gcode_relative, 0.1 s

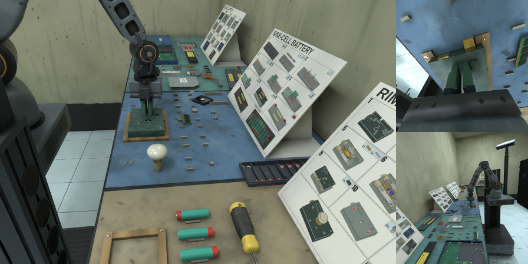R 190 -341 841, 1 0 -100, -12 -99 0, 8. Base. Camera -597 -371 1225, 85 -15 -51, -15 -99 4

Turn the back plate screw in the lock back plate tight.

G91 G1 X0.0 Y1.3 Z0.1 A0.0 B0.0 C-5.7 S0.4
